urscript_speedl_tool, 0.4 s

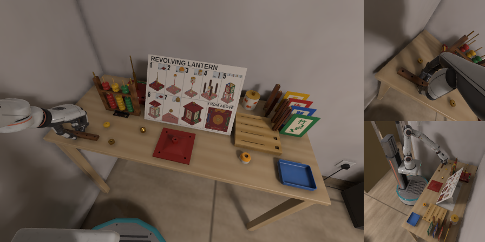R -447 600 445, 1 100 0, 22 -1 98, 20, tips 21 44 176, 34 86 178, 9 86 178, -14 60 79, -31 60 72. Camera 622, 2 75 66, 100 -3 0

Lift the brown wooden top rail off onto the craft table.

speedl(in_tool([-0.001, 0.002, -0.016, -0.02, 0.01, 0.02]), a=5)
rq_move(202)
set_thumb([0.000, -0.019, 0.001])
set_index([0.000, 0.018, 0.001])
set_middle([0.000, 0.018, 0.001])
set_ring([0.000, -0.002, 0.003])
set_little([0.001, -0.002, 0.004])
